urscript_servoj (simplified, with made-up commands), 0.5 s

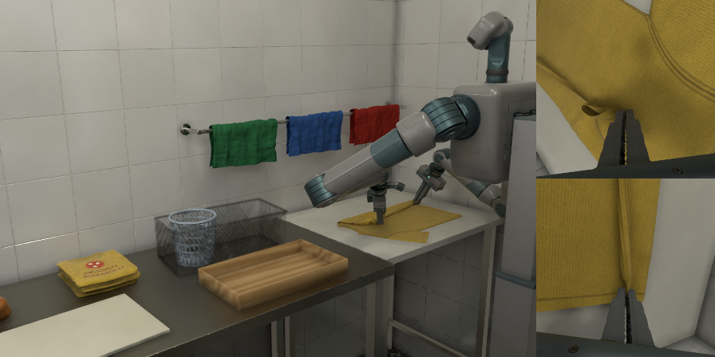R joints 10 17 3 111 17 -91 -86, 608 -356 24, 50 0 -87, 87 -1 50, 4. L joints 51 31 -84 117 39 -66 -48, 514 -5 30, 29 -41 -87, -63 60 -49, 4. Torso joints 886. Base. Camera -861 1554 710, 79 -57 -24, -59 -80 -2
right: servoj([0.1684, 0.2957, 0.0544, 1.9456, 0.2963, -1.5855, -1.5057])
right: rq_move(247)
left: servoj([0.8953, 0.5416, -1.4620, 2.0418, 0.6784, -1.1481, -0.8450])
left: rq_move(248)
set_torso([0.886])
set_base([0.000, 0.000, 0.0000])

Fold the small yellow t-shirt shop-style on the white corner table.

right: servoj([0.1471, 0.3002, 0.0601, 1.9787, 0.3016, -1.5980, -1.4991])
right: rq_move(219)
left: servoj([0.9011, 0.5361, -1.4625, 2.0368, 0.6787, -1.1550, -0.8467])
left: rq_move(220)
set_base([0.000, 0.000, 0.0003])
